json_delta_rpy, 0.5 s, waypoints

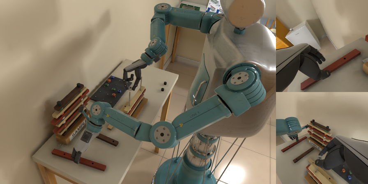R 432 23 220, 0 50 -87, 100 0 0, 6, tips 16 32 124, 16 60 125, 7 44 63. L 606 298 52, 24 -5 -97, -20 -98 0, 34, tips 15 -23 124, 21 -71 126, 4 -71 125. Camera 353 841 892, 4 -76 -65, -99 -10 6

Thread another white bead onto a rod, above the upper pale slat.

{"right": {"position": {"x": 0.9, "y": 0.2, "z": -8.0}, "rotation": {"roll": 0.0, "pitch": 0.0, "yaw": 0.1}, "grip": 0.00, "thumb": {"thumb_x": 1.0, "thumb_y": 7.0, "thumb_z": -2.0}, "index": {"index_x": 1.0, "index_y": -6.8, "index_z": -1.8}, "middle": {"middle_x": -0.1, "middle_y": 0.0, "middle_z": -0.1}}, "left": {"position": {"x": 0.0, "y": 0.3, "z": 0.0}, "thumb": {"thumb_x": 0.6, "thumb_y": -0.5, "thumb_z": 0.0}, "index": {"index_x": 0.0, "index_y": 0.1, "index_z": 0.0}}}
